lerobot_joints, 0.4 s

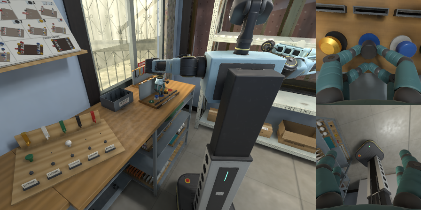R joints 121 84 -110 132 -80 96 1, 347 -300 271, 0 0 -100, -68 -73 0, 112, tips 19 -66 131, 19 66 131, -19 66 131, -19 -66 131. L joints 74 52 -93 67 -93 71 162, 538 388 59, 0 0 -100, -84 54 0, 21, tips 19 19 130, 19 -18 131, -19 -6 126, -19 6 126. Torso joints 827. Base. Camera -707 369 676, 85 2 -52, 3 -100 0
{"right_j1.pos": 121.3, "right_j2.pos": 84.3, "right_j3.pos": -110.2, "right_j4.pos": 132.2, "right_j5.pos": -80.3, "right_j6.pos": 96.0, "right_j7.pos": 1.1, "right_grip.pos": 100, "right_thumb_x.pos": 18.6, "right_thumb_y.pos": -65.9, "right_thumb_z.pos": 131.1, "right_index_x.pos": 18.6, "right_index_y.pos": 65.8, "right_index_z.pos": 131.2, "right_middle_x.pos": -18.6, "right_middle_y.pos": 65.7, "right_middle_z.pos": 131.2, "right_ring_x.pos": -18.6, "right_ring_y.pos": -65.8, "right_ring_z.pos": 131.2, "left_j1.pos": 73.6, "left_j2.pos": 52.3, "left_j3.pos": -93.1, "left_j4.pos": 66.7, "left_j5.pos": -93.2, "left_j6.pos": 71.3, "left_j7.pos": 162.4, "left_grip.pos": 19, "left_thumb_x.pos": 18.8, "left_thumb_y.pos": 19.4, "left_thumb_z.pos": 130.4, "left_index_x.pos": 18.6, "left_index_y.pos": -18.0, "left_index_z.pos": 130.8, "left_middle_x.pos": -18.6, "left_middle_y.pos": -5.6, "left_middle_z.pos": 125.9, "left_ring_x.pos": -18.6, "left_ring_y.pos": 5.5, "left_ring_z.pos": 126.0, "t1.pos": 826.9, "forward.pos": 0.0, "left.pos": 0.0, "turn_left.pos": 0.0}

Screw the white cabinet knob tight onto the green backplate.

{"right_j1.pos": 121.4, "right_j2.pos": 84.3, "right_j3.pos": -110.2, "right_j4.pos": 132.2, "right_j5.pos": -80.3, "right_j6.pos": 96.1, "right_j7.pos": 1.1, "right_grip.pos": 100, "right_thumb_x.pos": 18.6, "right_thumb_y.pos": -65.8, "right_thumb_z.pos": 131.2, "right_index_x.pos": 18.6, "right_index_y.pos": 65.7, "right_index_z.pos": 131.2, "right_middle_x.pos": -18.6, "right_middle_y.pos": 65.7, "right_middle_z.pos": 131.2, "right_ring_x.pos": -18.6, "right_ring_y.pos": -65.7, "right_ring_z.pos": 131.2, "left_j1.pos": 74.8, "left_j2.pos": 49.7, "left_j3.pos": -94.7, "left_j4.pos": 65.0, "left_j5.pos": -92.4, "left_j6.pos": 71.1, "left_j7.pos": 114.5, "left_grip.pos": 5, "left_thumb_x.pos": 18.8, "left_thumb_y.pos": 0.9, "left_thumb_z.pos": 123.7, "left_index_x.pos": 18.6, "left_index_y.pos": 7.0, "left_index_z.pos": 118.9, "left_middle_x.pos": -18.6, "left_middle_y.pos": 5.3, "left_middle_z.pos": 120.9, "left_ring_x.pos": -18.6, "left_ring_y.pos": -5.4, "left_ring_z.pos": 121.0, "t1.pos": 826.7, "forward.pos": -0.1, "left.pos": 0.1, "turn_left.pos": 0.0}
